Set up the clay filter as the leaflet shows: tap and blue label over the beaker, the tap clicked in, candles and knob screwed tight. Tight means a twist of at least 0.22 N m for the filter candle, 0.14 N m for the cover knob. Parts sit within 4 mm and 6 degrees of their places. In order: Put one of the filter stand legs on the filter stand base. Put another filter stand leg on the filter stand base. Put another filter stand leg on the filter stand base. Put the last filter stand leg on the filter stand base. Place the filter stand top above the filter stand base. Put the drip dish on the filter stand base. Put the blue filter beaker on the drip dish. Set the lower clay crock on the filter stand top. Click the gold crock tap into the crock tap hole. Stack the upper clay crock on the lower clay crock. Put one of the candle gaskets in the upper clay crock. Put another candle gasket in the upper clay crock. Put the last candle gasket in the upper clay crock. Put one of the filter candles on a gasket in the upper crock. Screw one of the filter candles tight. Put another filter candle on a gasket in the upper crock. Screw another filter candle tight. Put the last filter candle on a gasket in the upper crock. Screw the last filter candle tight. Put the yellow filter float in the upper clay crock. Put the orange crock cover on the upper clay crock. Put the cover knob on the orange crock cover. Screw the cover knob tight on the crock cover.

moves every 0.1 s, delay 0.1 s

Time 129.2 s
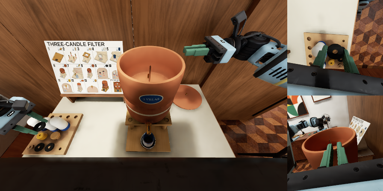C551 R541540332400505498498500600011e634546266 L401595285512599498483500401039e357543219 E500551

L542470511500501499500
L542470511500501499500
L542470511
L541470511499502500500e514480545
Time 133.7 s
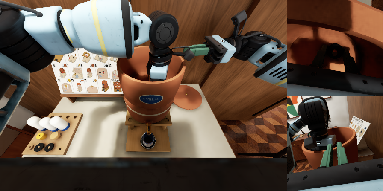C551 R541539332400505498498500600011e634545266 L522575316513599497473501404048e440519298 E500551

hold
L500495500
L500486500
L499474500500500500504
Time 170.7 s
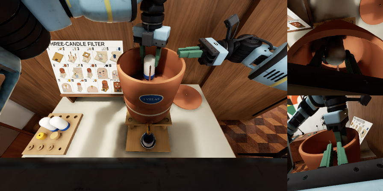C551 R535541331400504498498500600011e633546268 L510557337498600499589501454048e447509295 E500551

L501500499500551499500
L501500499499551499500
L501500499499550499500e498507502
L501500499499550498500
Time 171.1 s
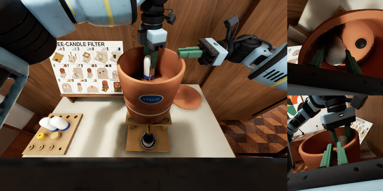C551 R535541331400504498498500600011e633546268 L510557337498600499530500405048e447513296 E500551

L501500498499551499500e499505502
L501500498499551499500
L500500498499551499500e500506503
L500500498499551499500
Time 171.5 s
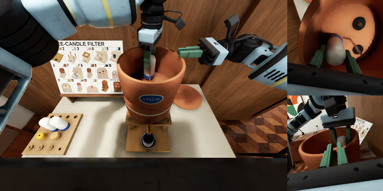C551 R535541331400504498498500600011e633546268 L510557337499600499455499411048e446515297 E500551

L500500498499551500500e500504501
L500500499499551500500
L500500499499550499500e500503501
L500500498499550499500
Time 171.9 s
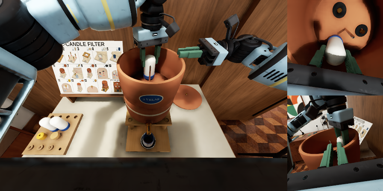C551 R535541331400504498498500600011e633546268 L510557337499600499405499468048e446517298 E500551

L500500499499551500500
L500500499500551499500e500503502
L499500499500551499500
L499501499499547499510
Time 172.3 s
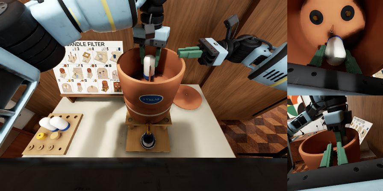C551 R535541331400504498498500600011e633546268 L510557337499600499410499543048e446519298 E500551

L500501500499529500508
L500500500500506500500
L500500500500478500500e499494499
L500500501500455500500
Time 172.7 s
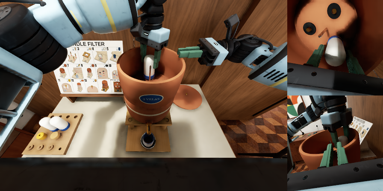C551 R535541331400504498498500600011e633546268 L510557336499600499426500567056e447520299 E500551

L500499501500446501500
L500500500500446501500
L500500500500446501500e499495499
L500501501500445501500
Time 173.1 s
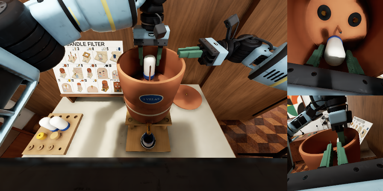C551 R535541331400504498498500600011e633546268 L510557336499600498400499494056e446519298 E500551

Re500499501 L500500501500445501500e500493498
L501501500500446501500
L500499500501446501500
L500500501501446501500e499492497
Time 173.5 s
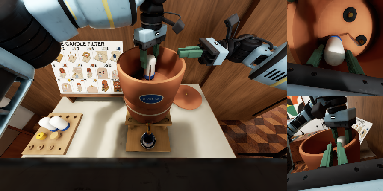C551 R535541331400504498498500600011e633546268 L510557336499600498438498422056e446516297 E500551

L500501501500445500500
L500500500500445500500
L500501500500446501500e501495498
L500499501500446501500
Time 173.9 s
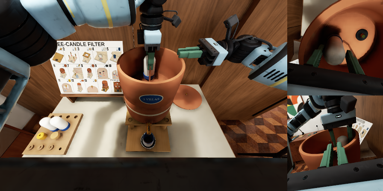C551 R535541331400504498498500600011e633546268 L510557337499600499517499401056e446514297 E500551

L500499501500446501500e502493497
L500500500500446500500
L500501500500445500500e500492497
L500500501500445501500
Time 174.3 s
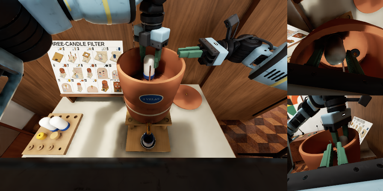C551 R535541331400504498498500600011e633546268 L510557336499600499584500446056e446511295 E500551

L501500501500446501500
L500500500500446501500e501492496
L499500500500446500500
L500500500500446500500e501490495
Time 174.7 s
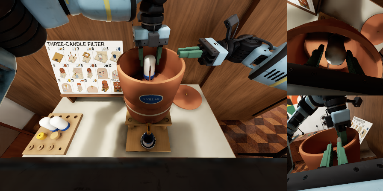C551 R535541331400504498498500600011e633546268 L510557337499600499596502526056e447508294 E500551

L500500501500445501500
L501500501500445501500
L501500500500446501500e503492495
L500501500500446501500
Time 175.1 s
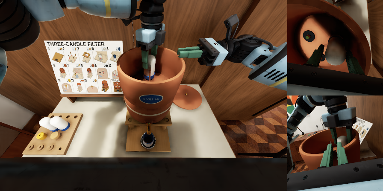C551 R535541331400504498498500600011e633546268 L510557337499600498545502589056e448504292 E500551

L500500501501446501500e504489493
L500500501500450501500
L500499500500469500500
L500501500500489500500
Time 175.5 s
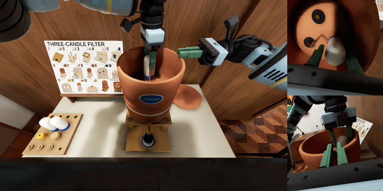C551 R535541331400504498498500600011e633546268 L510557337499600498469501595056e450500290 E500551

hold
hold
L500500501500501500488
L501500501500505500500
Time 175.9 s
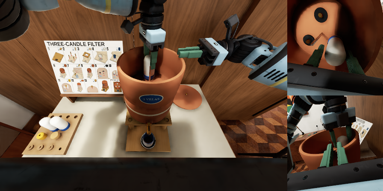C551 R535541331400504498498500600011e633546268 L510557337499600498467501594054e450500289 E500551

L501500500500523500500
L501500500500544499500e497506504
L501500500499553499500
L501500499499554499500
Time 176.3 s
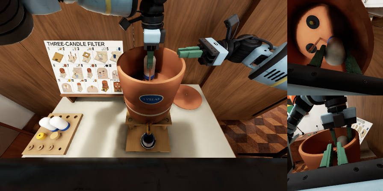C551 R535541331400504498498500600011e633546268 L510557337499600499512501599048e450501290 E500551

L501500499499554499500e497508505
L501500499499554499500
L501500499499554499500e497508504
L501500499499555499500
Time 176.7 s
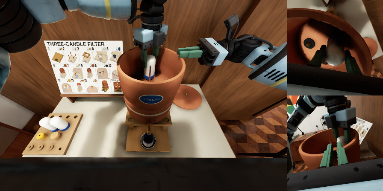C551 R535541331400504498498500600011e633546268 L510557337499600499581502559048e448505293 E500551

L501500498499555499500
L500500498499554499500e498506503
L500500498499554499500
L500500499499554499500
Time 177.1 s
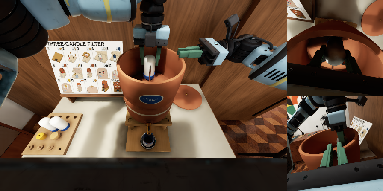C551 R535540331400504498498500600011e633546268 L510557337499600499595501469048e447509294 E500551

L500500499499554499500e499506503
L500500499499554499500
L500500499499554499500
L500500499499554499500e498507502
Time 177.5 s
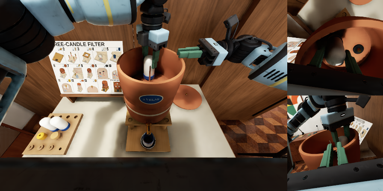C551 R535541331400504498498500600011e633546268 L510557337499600499542500409048e447513296 E500551

L500500499499554499500
L500500499499554499500
L500500499499554499500e499506502
L500500499499554499500
